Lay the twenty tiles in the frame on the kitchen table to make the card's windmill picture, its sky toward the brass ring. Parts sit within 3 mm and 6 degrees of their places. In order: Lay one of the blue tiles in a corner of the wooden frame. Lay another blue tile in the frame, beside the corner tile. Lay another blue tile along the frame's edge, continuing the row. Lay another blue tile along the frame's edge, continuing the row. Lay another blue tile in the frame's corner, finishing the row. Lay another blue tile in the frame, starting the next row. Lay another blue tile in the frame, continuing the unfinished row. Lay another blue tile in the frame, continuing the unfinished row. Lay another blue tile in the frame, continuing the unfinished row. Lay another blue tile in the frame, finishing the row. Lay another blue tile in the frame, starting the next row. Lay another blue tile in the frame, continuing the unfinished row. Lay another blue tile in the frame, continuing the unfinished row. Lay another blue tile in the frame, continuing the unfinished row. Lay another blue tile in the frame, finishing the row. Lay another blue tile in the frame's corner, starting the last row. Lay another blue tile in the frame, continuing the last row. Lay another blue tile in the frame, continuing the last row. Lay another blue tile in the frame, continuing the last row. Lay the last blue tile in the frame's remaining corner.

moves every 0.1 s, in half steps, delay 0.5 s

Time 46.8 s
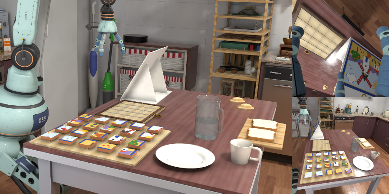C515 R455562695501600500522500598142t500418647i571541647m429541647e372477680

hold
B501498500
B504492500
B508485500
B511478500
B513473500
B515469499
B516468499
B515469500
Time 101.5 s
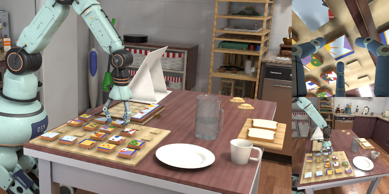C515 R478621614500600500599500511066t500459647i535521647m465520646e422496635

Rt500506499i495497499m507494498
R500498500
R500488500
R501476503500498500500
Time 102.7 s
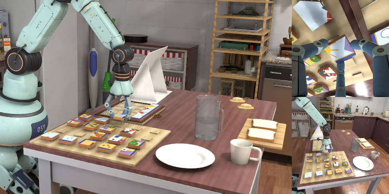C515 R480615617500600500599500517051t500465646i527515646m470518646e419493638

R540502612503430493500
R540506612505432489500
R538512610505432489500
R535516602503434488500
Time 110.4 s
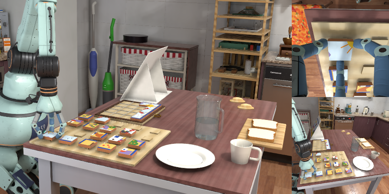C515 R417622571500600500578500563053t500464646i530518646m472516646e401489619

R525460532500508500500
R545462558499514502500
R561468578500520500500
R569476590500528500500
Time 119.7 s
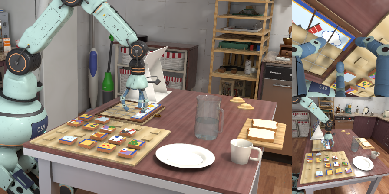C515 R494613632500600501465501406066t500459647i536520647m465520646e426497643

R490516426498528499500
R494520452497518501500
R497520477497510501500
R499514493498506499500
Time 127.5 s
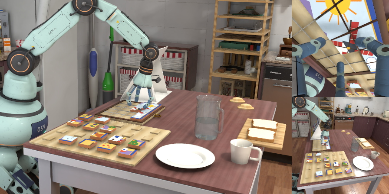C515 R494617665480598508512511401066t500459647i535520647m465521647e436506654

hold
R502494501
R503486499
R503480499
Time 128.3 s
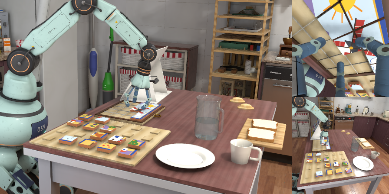C515 R492617666480598508513511401066t500459647i536520647m465521647e435505654

R505514493492500484500
R504510495497500492500
hold
R500500500
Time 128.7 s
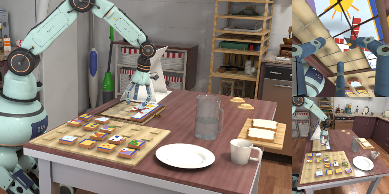C515 R493614665486599506513508401066t500459647i536520647m465521647e432501654

hold
hold
hold
R490498487500496500500
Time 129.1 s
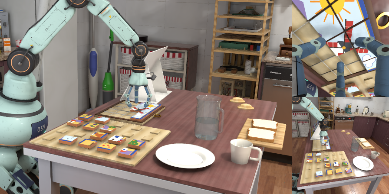C515 R494617664500600500514500401066t500459647i536520647m465521647e428498655

R476498470500490500500
R456494449500482500500
R441488429500476500500
R428484413499472502500
R422484406499470502500
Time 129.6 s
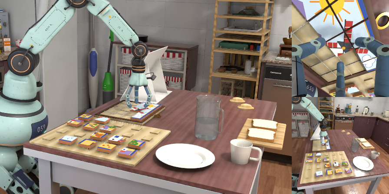C515 R494617664500600500514500401066t500459647i536520647m465521647e428498655

R417484402499468502500
R420488406499470502500
R429500416499472502500
R444510431499474502500
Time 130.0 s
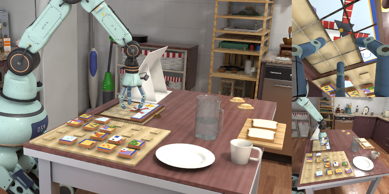C515 R486615653501600500526500403066t500459647i536520647m465521647e422493650

R465518455499478502500
R481522477499486502500
R492516492
hold
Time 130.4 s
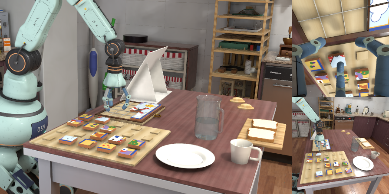C515 R468612632501600500548500412066t500459647i536520647m465521647e410486644

hold
hold
R503510499
R504520502
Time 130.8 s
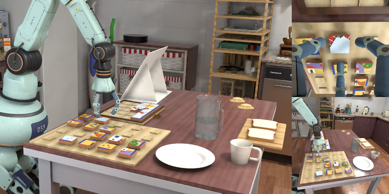C515 R460616622500600501561500421066t500459647i536520647m465521647e408486641

R504524502
R500522500m501499500
R500516500t500504499i495497499m505497499
R500510500t500505500i496498500m504497500
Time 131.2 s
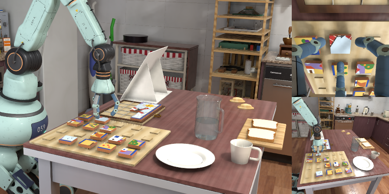C515 R459616622500600500561500421066t500459647i536520647m465521647e408486641

R500506500t500503500i499499500m501499500
Rt500504499i495497499m505497499
Rt500506499i492495498m509495498
hold
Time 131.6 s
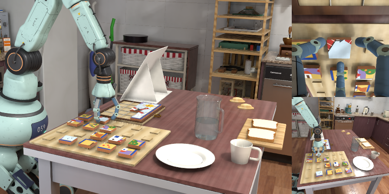C515 R460621622500600500561500421066t500459647i536520647m465521647e412488640

Rt500506499i493495498
R500498500
R500488500
R501476503
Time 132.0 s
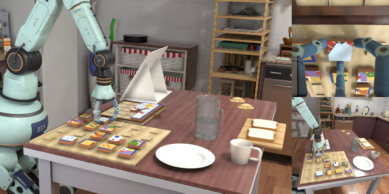C515 R460623622500600500561500421057t500463646i532518646m469518646e413489639

R512462514
R529454530
R554460553501500498500
R572472572
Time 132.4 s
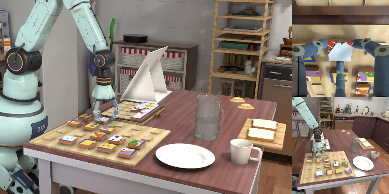C515 R460622622500600500561500421053t500465646i530518646m472516646e413489639

R581486582501500492500
R582500584502500486500
R569512573503500482500
R557518561504500480500
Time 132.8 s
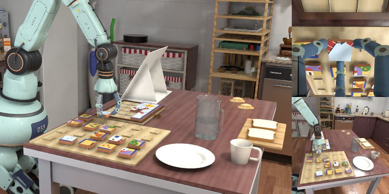C515 R463615625500600500561500421053t500465646i530518646m472516646e409486642

R538522540504500484500
R520522519503500488500i494494499
R506514507
hold
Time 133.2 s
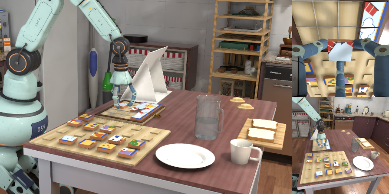C515 R480611642505600500561497421052t500465646i530518646m472516646e414488647

R500502500
hold
R500500500501498498500
R500504500503496497500
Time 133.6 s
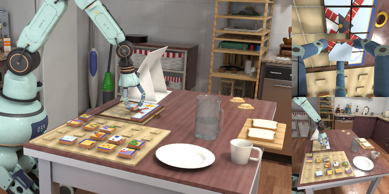C515 R489615652516599502561492421052t500465646i530518646m472516646e418491649

R501512503505494498500
R501516503503494497500
R500516500m504496499
R498514499500500500500
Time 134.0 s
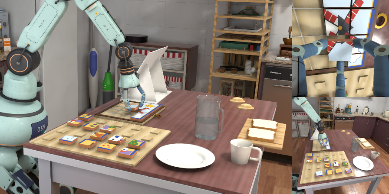C515 R489616652517598502561491421052t500465646i531517647m472516646e419491649

R500508500
R500506500
R498504499t500505499i495496498m503498499
R498502499500502500500t500502500i498499500m501499500
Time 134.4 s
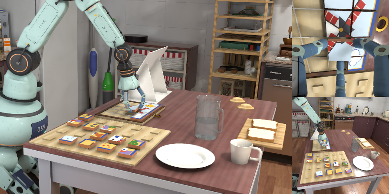C515 R490618652519598506563492423052t500465646i531517647m472516646e420492649

R499500497500504500500t500499500i501501500m499501500
R501500498500504500500t500497500i503501500m497502500
R501500498t500495500i505502500m496503500
Rt500495500i504502500m494504500
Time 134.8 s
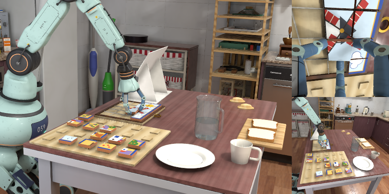C515 R489621652519598506563492423052t500464646i530517647m472516646e421493649

Rt500497500
Rt500499500
Rt500501500
R500498500
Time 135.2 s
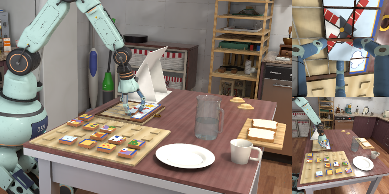C515 R489621652519598505562492422056t500463647i532518647m471517646e421493649

R500488500
R499476497
R492466484
R480460465499502502500
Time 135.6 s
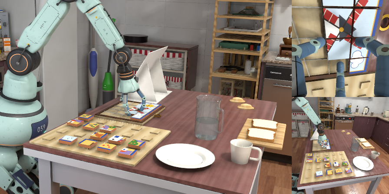C515 R489621652519598505562492422066t500458647i536520647m465520646e421493648

R463464439498502506500
R452470419499500508500
R446478408498500510500
R440484401497500512500
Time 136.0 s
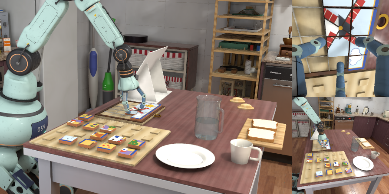C515 R489617651519598505562492422066t500459647i536520647m465520646e419492648

R442488402495500511500
R441492399495500511500
R439496398497500512500
R439500398497500512500
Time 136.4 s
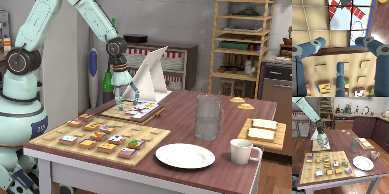C515 R480610636516599504561494421066t500459647i536520647m465520646e411487645

R441504399495502511500
R441504397496502509500
R441506399497500507500
R440512401
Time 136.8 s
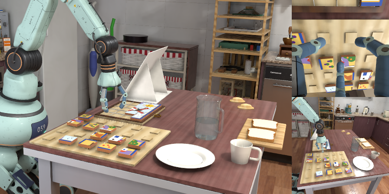C515 R467607614508600503562497422066t500459647i536520647m465520646e406485641

R442516402
R443518404
R452522419
R462526436
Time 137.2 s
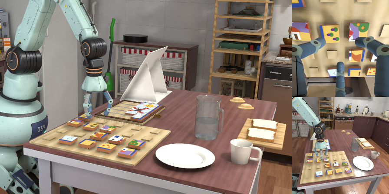C515 R454608592502600501562500421066t500459647i536520647m465520646e405486634

R475526457
R486522477
R495512491
hold
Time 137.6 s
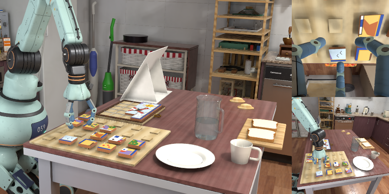C515 R441611571501600501562500421066t500459647i536520647m465520646e405489624

hold
R501512498500494500500
R502522496500488500500
R501524498
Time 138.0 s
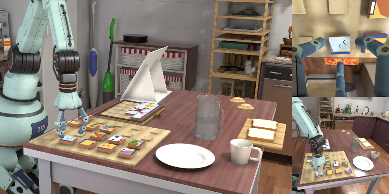C515 R436616563500600501562500421066t500459647i536520647m465520646e406492617

R500522500i499500500
R500516500t500504499i495497499m505497499
R502510501t500505500i496498500m504498500
Rt500506500i496498500m504498500
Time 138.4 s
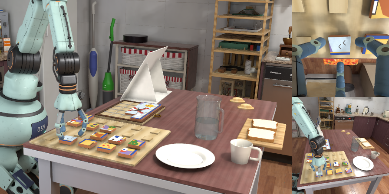C515 R436618562500600500564500423066t500459647i536520647m465520646e406493616

R500502500i495497499m504498499
Rt500505499i492496498m507496499
Ri493495498
Rt500507498i492494498m506497499
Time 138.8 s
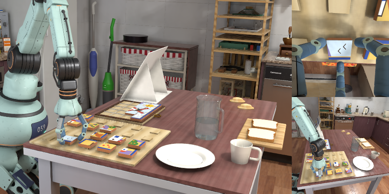C515 R436622562500600500566500425061t500461646i533519646m467519646e408495614

R500498500
R500488500
R501476503
R509464515t500506499i493494498m505497499
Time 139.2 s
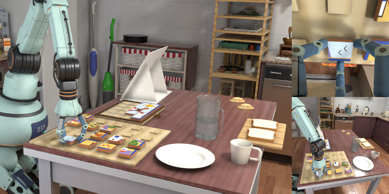C515 R436622562500600500566500425053t500465646i530518646m472516646e408496613

R519456532
R536456559
R551464580500502500500
R560472595
R560480599
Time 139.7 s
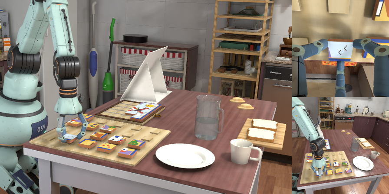C515 R436620562500600500566500425052t500465646i530518646m472516646e407494615

R562488600501502498500
R564492601502504494500
R562496600503502493500
R560500599502502490500i493493498
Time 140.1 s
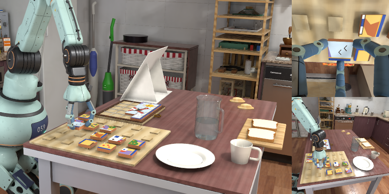C515 R444611574500600500565500424052t500465647i530518646m472516646e405489625

R562504600503502488500
R562506600503502488500
R561512597503502488500
R559518597503502488500
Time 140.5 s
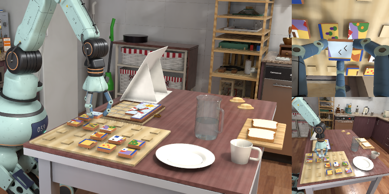C515 R458608597502600499564498423052t500465647i530518646m472516646e405486635

R550522582503502488500
R540526565503502488500
R526526541501500492500
R513522521
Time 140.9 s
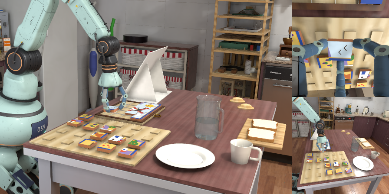C515 R471608619509600500562494422052t500465647i530517646m472516646e407486641

R506514507502500496500
hold
hold
hold
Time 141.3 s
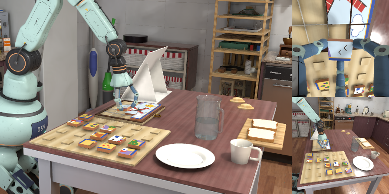C515 R482613637517599500561490421052t500465647i530517646m473516646e413488645

R500508500500496500500
R501514503497492501500
R502516501
R500518500500498500500
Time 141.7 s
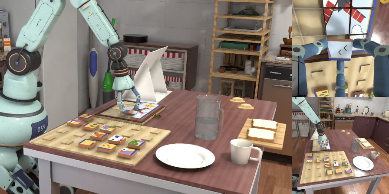C515 R484616640519598501560489421052t500465647i530517646m473516646e415489646

R498514499
R500508500
R500506500i494493498m504497498
R498504499t500505499i495495499m503498499
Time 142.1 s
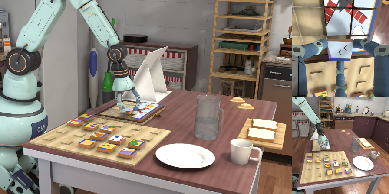C515 R484617640519598501563489423052t500465647i530517646m473516646e416490646

R498502499500502500500t500502500i498498500m501499500
R499500497500504500500t500499500i501501500m499501500
R501500498500504500500t500497500i502502500m497502500
R501500498t500495500i504502500m495503500
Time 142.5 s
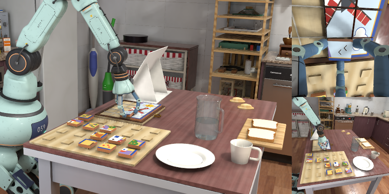C515 R484620640519598501563489424052t500465647i530517646m473516646e418491645

Rt500495500i504502500m494503501
Rt500497500
Rt500499500i501501500
Rm498501500
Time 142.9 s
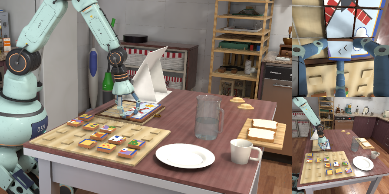C515 R484621640519598501562489423054t500464647i531518647m472516646e418491645

R500498500
R500488500
R500478500499502502500
R501476498499502508500
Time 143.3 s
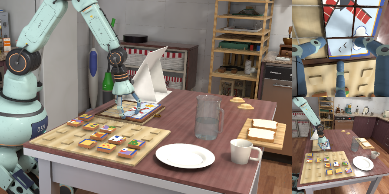C515 R484621640519598500562489422065t500459647i535520647m466520647e419491645

R502480496500502515500
R503484493501502524500
R502484490498502532500
R502488490496502535500
R502492490498504536500
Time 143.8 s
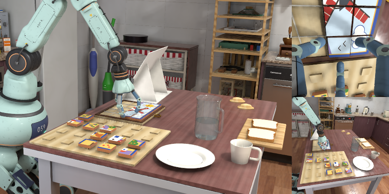C515 R484618639518598500561489422066t500459647i535520647m465521647e417490645

R501496492498504530500
R502502496499502519500
R501512498498500510500
R500520500
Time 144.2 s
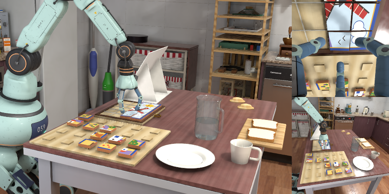C515 R484614638501600499561498421066t500459647i535520647m465521647e420492645

R500522500
R500516500
R496510500
R492504503
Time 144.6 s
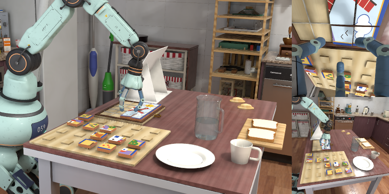C515 R484613636480598498558510419066t500459647i535520647m465521647e428499645

R490500504
R490500504
hold
R500498500
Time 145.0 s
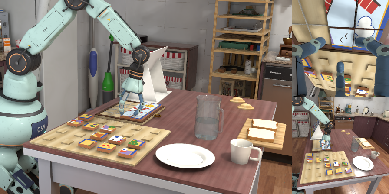C515 R484617636478598497558511419066t500459647i535520647m465521647e431501645

R502492501i501500500
R503486499
R501480498
R502480501501500498500
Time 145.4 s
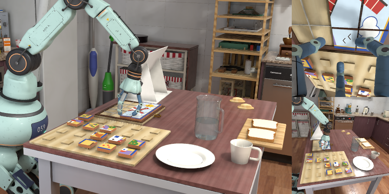C515 R482618637479598497558510419066t500459647i535520647m465521647e430500645

R505492509503500482500
R507504514504500465500
R508512512502500468500
R508516508501500483500
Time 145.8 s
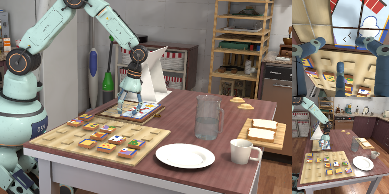C515 R482616637479598497558511419066t500459647i536520647m465521647e429499645

R507510505500500494500
hold
R500500500
hold
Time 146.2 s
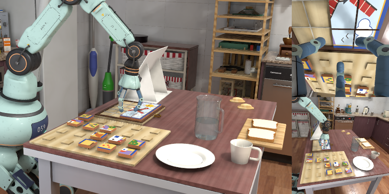C515 R483614639492600499559504420067t500459647i536521647m465521647e423495645

hold
hold
R500500485500498500500
R501500466500492500500
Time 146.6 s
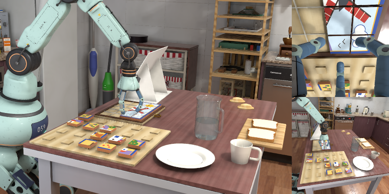C515 R485616640500600500559500420067t500459647i536521647m465521647e422494646

R503498441500486500500
R506496418501480498500
R508494399500472500500
R506492388500468500500
R506492383500464500500
